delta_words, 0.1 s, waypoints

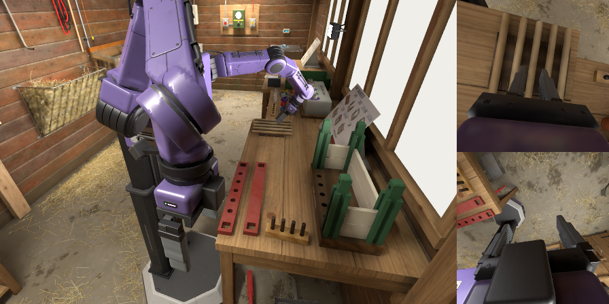R -56 311 254, 0 100 0, -34 0 -94, 94. L 279 579 1270, -57 82 11, 19 0 98, 30. Base. Camera 638, -1 53 85, 100 2 0

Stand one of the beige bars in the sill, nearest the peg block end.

R right 1 away 1 L left 13 down 34 away 3 tipaway 0 B500500501
